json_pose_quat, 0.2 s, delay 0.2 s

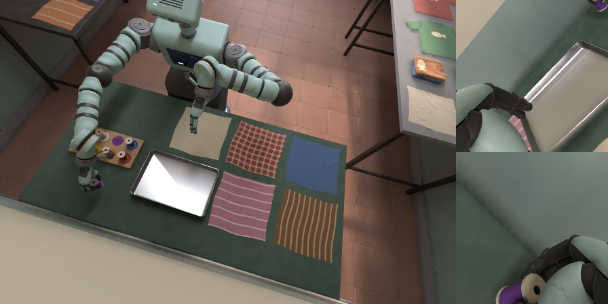R 802 -162 867, 0 0 -100, 100 -6 0, 24, tips 13 21 104, 18 57 105, 3 58 105. L 486 162 1013, 0 0 -100, -100 0 0, 81, tips 13 10 103, 18 -89 104, 3 -89 105. Base. Camera 926 347 1754, -42 -4 -91, -26 96 8
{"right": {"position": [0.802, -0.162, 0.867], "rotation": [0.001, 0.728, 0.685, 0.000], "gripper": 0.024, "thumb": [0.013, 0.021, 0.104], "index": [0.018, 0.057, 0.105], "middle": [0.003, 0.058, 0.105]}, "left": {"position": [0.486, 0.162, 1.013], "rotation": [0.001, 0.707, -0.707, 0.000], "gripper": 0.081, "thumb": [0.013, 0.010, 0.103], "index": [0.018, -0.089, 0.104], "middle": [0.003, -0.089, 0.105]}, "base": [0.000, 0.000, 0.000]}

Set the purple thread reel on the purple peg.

{"right": {"position": [0.729, -0.178, 0.904], "rotation": [-0.001, 0.722, 0.692, 0.003], "gripper": 0.009, "thumb": [0.014, 0.035, 0.101], "index": [0.017, 0.049, 0.103], "middle": [0.004, 0.053, 0.104]}, "left": {"position": [0.486, 0.161, 1.013]}}
